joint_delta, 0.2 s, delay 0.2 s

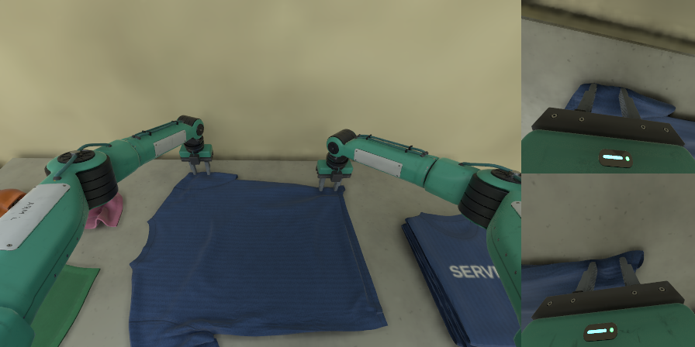R joints 71 33 -89 68 78 -75 36, 700 -253 817, 0 -1 -100, 1 -100 1, 44. L joints 75 17 -94 38 88 -73 22, 784 233 818, 0 -1 -100, 0 -100 1, 44. Torso joints 683. Base. Head 0 46. Camera 138 -1 1475, 69 0 -72, 0 -100 0

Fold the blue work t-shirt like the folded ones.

R497498500496499502498500 L497498500495500502498500 B500500500
